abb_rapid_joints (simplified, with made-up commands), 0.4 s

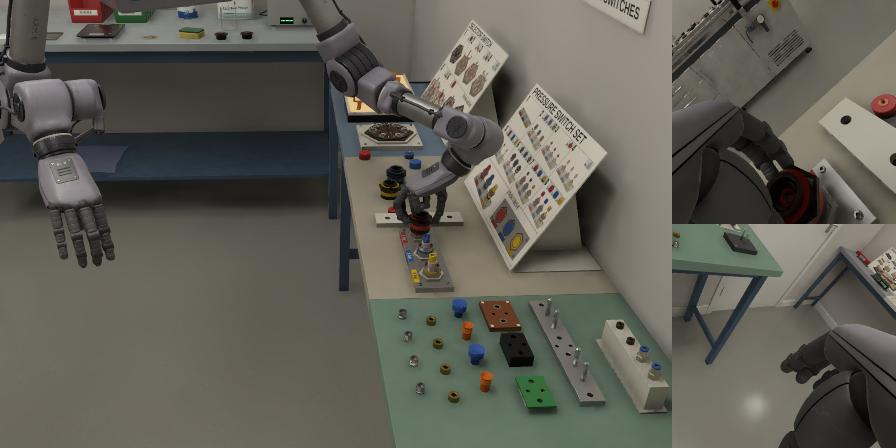R joints -22 12 135 6 -76 9, 350 -300 213, 0 0 -100, 100 0 0, 96, tips 15 -12 123, 26 105 124, 5 106 125, -16 106 122, -40 102 103. L joints 15 21 70 48 -112 -131, 369 379 63, 0 0 -100, 62 78 0, 49, tips 14 -14 124, 23 -79 125, 5 -78 125, -12 -42 56, -28 -40 51. Torso joints 694. Base. Camera 1361 -521 781, -72 49 -49, 56 83 1
T_ROB_R: MoveAbsJ [-21.6,11.9,135.0,6.4,-76.0,8.5], v10, fine, tool0;
T_ROB_R: g_MoveTo 96.0;
T_ROB_R: Set_thumb [15.0,-12.1,123.0];
T_ROB_R: Set_index [25.9,105.5,124.4];
T_ROB_R: Set_middle [5.0,106.4,125.3];
T_ROB_R: Set_ring [-16.1,106.3,121.7];
T_ROB_R: Set_little [-39.7,102.1,103.2];
T_ROB_L: MoveAbsJ [15.0,21.4,70.0,47.8,-112.3,-131.3], v10, fine, tool0;
T_ROB_L: g_MoveTo 49.1;
T_ROB_L: Set_thumb [14.4,-14.3,124.3];
T_ROB_L: Set_index [23.4,-78.9,125.1];
T_ROB_L: Set_middle [5.0,-77.8,125.3];
T_ROB_L: Set_ring [-11.7,-41.9,55.9];
T_ROB_L: Set_little [-27.7,-40.1,51.3];
Set_torso [693.7];
Set_base [0.0,0.0,0.0];

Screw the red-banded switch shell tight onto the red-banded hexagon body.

T_ROB_R: MoveAbsJ [-21.6,11.9,135.0,6.4,-76.0,8.6], v10, fine, tool0;
T_ROB_R: Set_thumb [15.0,-12.0,123.1];
T_ROB_R: Set_index [25.9,105.4,124.4];
T_ROB_R: Set_middle [5.0,106.3,125.3];
T_ROB_R: Set_ring [-16.1,106.2,121.8];
T_ROB_R: Set_little [-39.7,102.0,103.2];
T_ROB_L: MoveAbsJ [6.7,28.3,79.2,63.4,-97.2,-105.1], v200, fine, tool0;
T_ROB_L: g_MoveTo 64.1;
T_ROB_L: Set_thumb [14.4,-7.2,124.3];
T_ROB_L: Set_index [24.4,-86.7,125.0];
T_ROB_L: Set_middle [5.0,-85.5,125.3];
T_ROB_L: Set_ring [-11.7,-40.8,62.2];
T_ROB_L: Set_little [-27.2,-38.0,57.0];
Set_base [0.1,-0.1,0.0];
